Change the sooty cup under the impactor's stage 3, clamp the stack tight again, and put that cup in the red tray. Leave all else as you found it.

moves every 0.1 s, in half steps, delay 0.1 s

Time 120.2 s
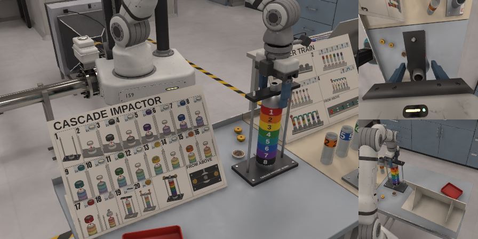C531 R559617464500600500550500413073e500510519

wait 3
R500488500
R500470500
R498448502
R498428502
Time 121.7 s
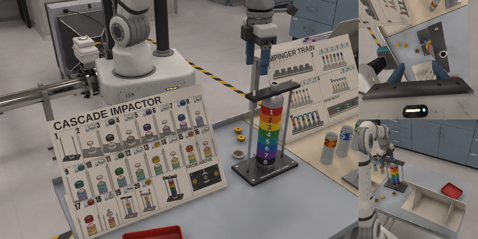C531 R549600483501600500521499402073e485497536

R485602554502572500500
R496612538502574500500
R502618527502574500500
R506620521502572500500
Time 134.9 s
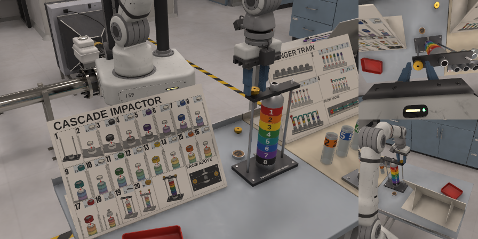C531 R544605456500600500588500548037e490505520

hold
R500500500
hold
R500500500500508500500
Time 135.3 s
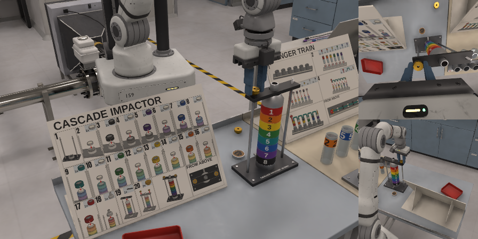C531 R544605456500600500588500547027e490505520

R500500500500550500500
R500500500500596500500
R500500500500618500500
R500502500500622498500
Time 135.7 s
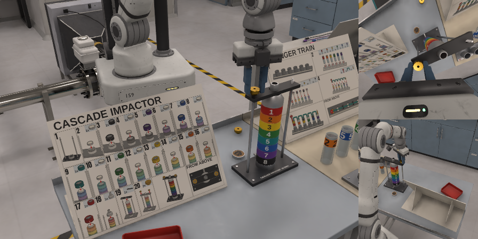C531 R544605456500600500600500503027e490505520

R500502500502624498500
R500502500502626498500
R500502500500626498500
R500502500500624498500
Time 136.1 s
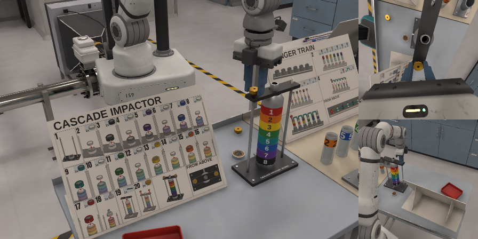C531 R544605456500600500573500432027e490505520

R500502500500624498500
R500502500500624498500
R500502500500624498500
R500502500502624498500
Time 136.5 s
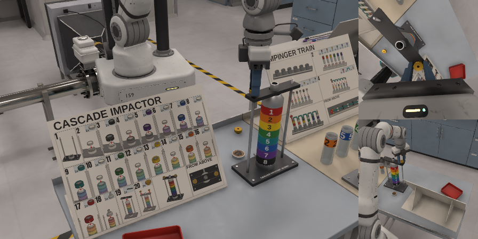C531 R544605456500600500481500402027e490505520

R500502500502626498500
R500502500502626498500
R500502500502624498500
R500502500502624498500
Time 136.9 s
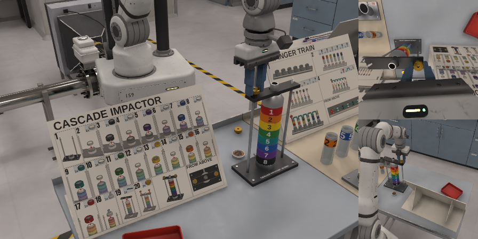C531 R544605456500600500417500444027e490505520

R500502500502624498500
R500502500500624498500
R500502500500626498500
R500502500500626498500
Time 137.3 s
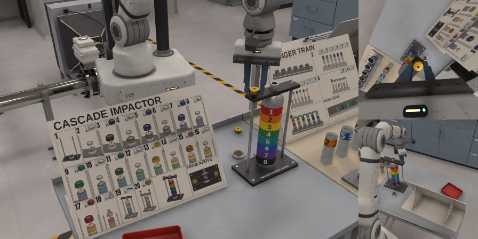C531 R544605456499600500404499529027e490505520

R500502500500624498500
R500502500500624498500
R500502500500624498500
R500502500500624498500
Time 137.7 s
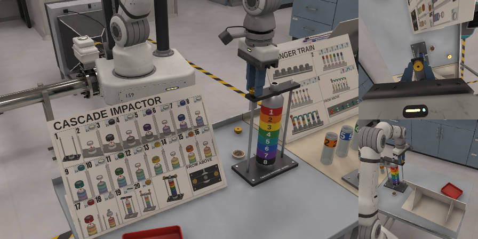C531 R544605456499600500464499593027e490505520

R500502500500624498500
R500502500500618498500
R500502500500576498500
R500502500500530500500
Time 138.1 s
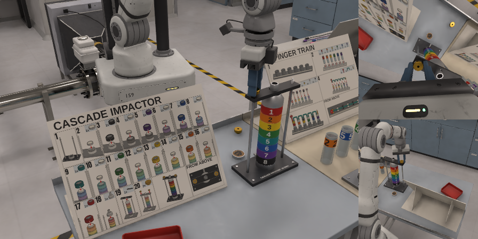C531 R544605456500600500555500583027e490505520

hold
hold
R500502500500498500510
R500502500500490500500
R500502500500448500500
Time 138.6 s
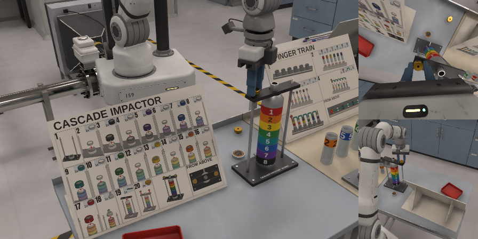C531 R544605456500600500560500580027e490505520

R500500500500404500500
R500498500498380500500
R500498500498376500500
R500498500498376502500
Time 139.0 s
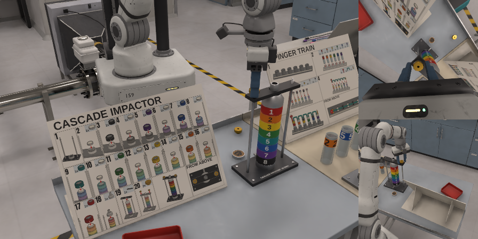C531 R544606456500600500507500600037e490505520

R500498500500376502500
R500498500500376502500
R500500500500376500500
R500500500500376500500
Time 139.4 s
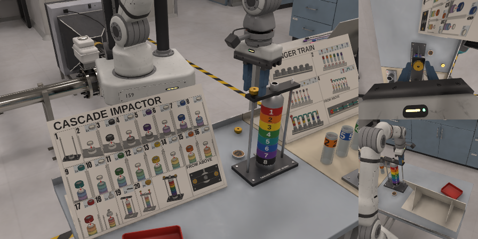C531 R544605456500600500426500568037e490505520

R500500500500376500500
R500500500498374502500
R500500500498374502500
R500500502500376500500
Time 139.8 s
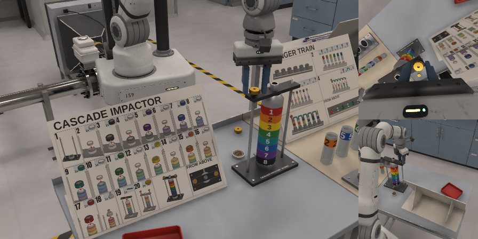C531 R544605456500600500400500496037e490505520

R500500500500376500500
R498500500500376502500
R500498500498376502500
R500498500498376500500
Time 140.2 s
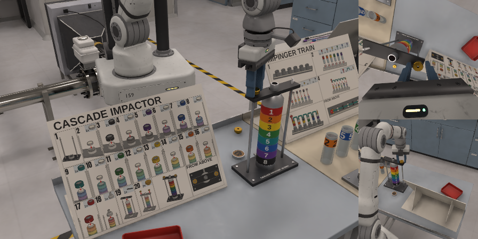C531 R544606456500600500441500419037e490505520

R500500500500376500500
R498500500500376502500
R500500500498376502500
R500500502498376500500
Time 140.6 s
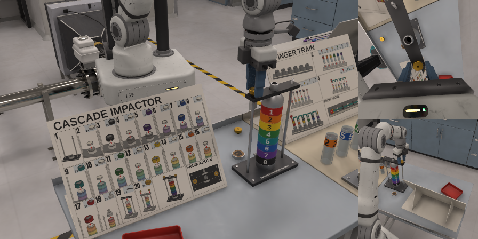C531 R544605456500600500526500404037e490505520

R500500502500376500500
R500500500500376502500
R500500498498376502500
R500498500498376500500
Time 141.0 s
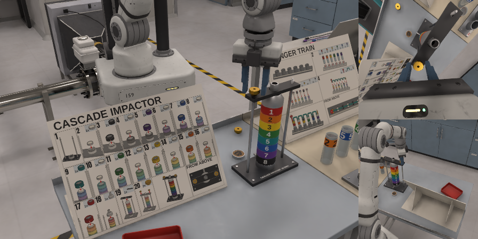C531 R544606456500600500596500471037e490505520

R500498502500384500500
R500500500500424500500
hold
hold
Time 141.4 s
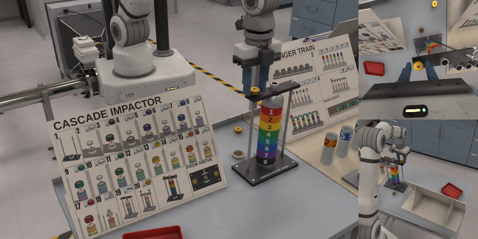C531 R544605456500600500591500542037e490505520

hold
R500500502500500500463
hold
R500498500
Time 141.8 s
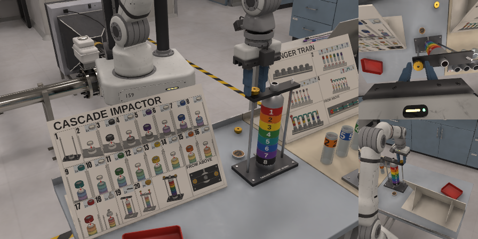C531 R544606456500600500588500547030e490505520

R500498500
hold
hold
R500498500500528500500
R500498500500574500500
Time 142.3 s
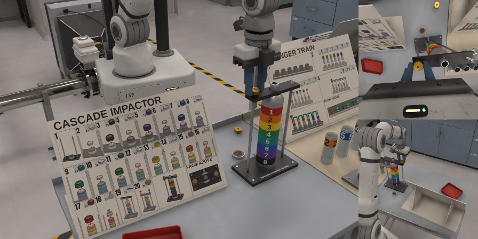C531 R544606456500600500588500547027e490505520

R500500500500610500500
R500500500500622498500
R500500500502624498500
R500500500502624498500
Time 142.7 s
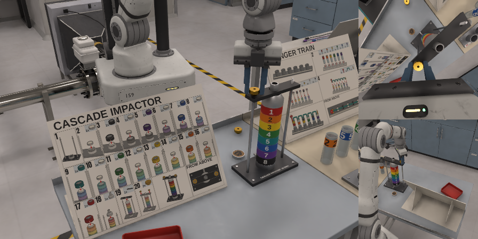C531 R544606456500600500596500471027e490505520

R500500500500626498500
R500500500500626498500
R500500500500624498500
R500500500500624498500
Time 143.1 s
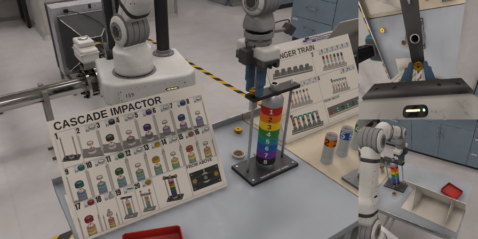C531 R544606456500600500536500407027e490505520

R500500500500624498500
R500500500500624498500
R500500500500624498500
R500500500502624498500
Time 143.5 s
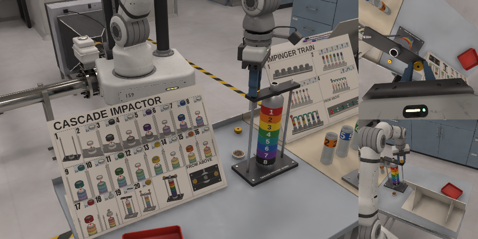C531 R544606456500600500450500413027e490505520

R500500500502626498500
R500500500502626498500
R500500500502624498500
R500500500500624498500
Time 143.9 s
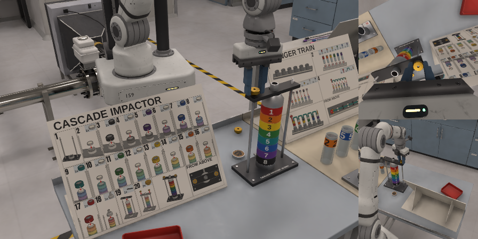C531 R544606456499600500401499486027e490505520

R500500500500624498500
R500500500500624498500
R500500500500624498500
R500500500500626498500
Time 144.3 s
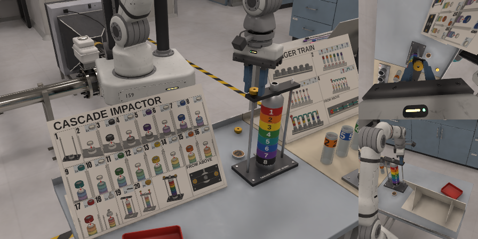C531 R544606456499600500427499568027e490505520

R500500500500626498500
R500500500500624498500
R500500500500624498500
R500500500500624498500
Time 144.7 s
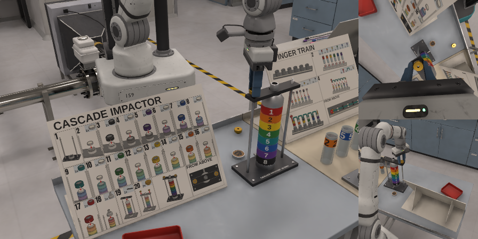C531 R544606456499600501497499600027e490505520

R500500500500598498500
R500500500500550500500
R500500500500514500500
hold
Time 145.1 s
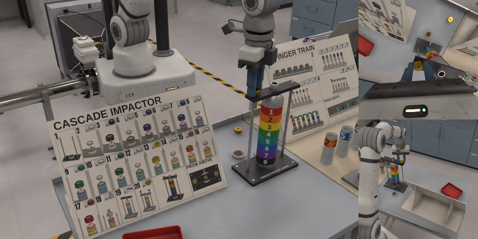C531 R544606456500600500559500580027e490505520

hold
R500500500500500500510
R500500500500490500500
R500500500500450500500
R500500500500404500500
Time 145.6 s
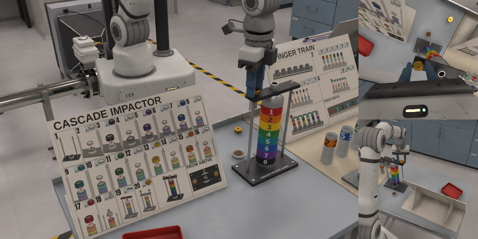C531 R544606456500600500559500581035e490505520

R500498500498380500500
R500498500498376500500
R500498500498376502500
R500498500500376502500
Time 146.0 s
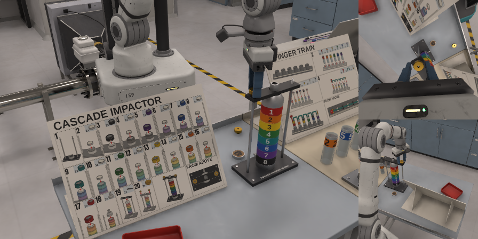C531 R544606456500600500484500599037e490505520

R500500500500376502500
R498500500500376500500
R500500502500376500500
R500498500500376500500
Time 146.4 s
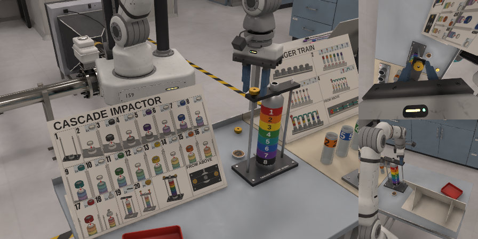C531 R544606456500600500413500549037e490505520

R500500500498376502500
R500500500498376502500
R500500502500376502500
R500498500500376500500
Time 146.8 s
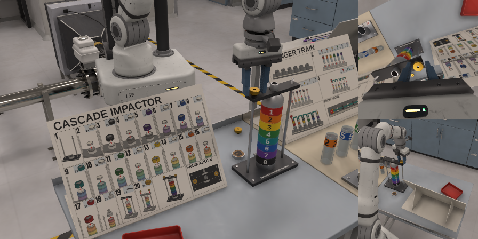C531 R544606456500600500407500463037e490505520

R500500500500376500500
R500500500498376500500
R500500500498376502500
R500500500498376502500
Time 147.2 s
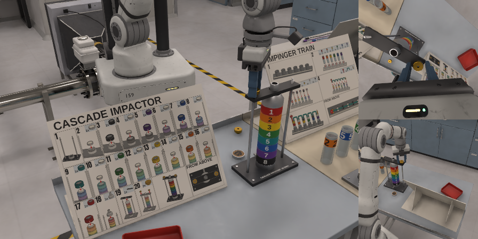C531 R544606456500600500471500404037e490505520

R500500500500374502500
R500500502500374502500
R500498500500376500500
R500498500500376500500
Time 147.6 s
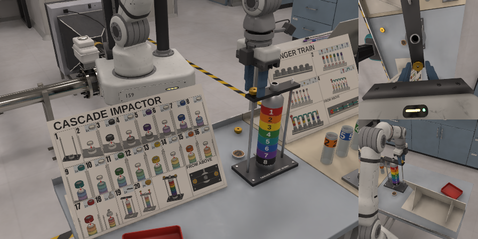C531 R544606456500600500548500412037e490505520

R498500500498376500500
R500500500498376500500
R500500500498376500500
R500500500500384502500
